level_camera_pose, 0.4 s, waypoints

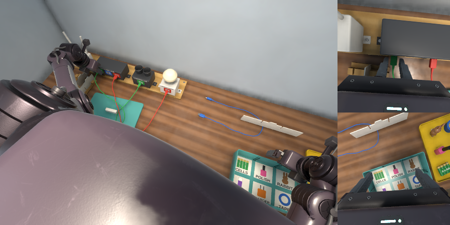R 402 579 111, 19 94 29, 83 0 -56, 110. L -387 691 618, 12 94 32, 94 0 -34, 27. Base. Head 34 62. Camera 747, 0 88 47, 100 0 0
R600645278519594529583500444110 L403673405512594532594500466027 B500500500 E500500

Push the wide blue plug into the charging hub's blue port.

L403666401 E499500
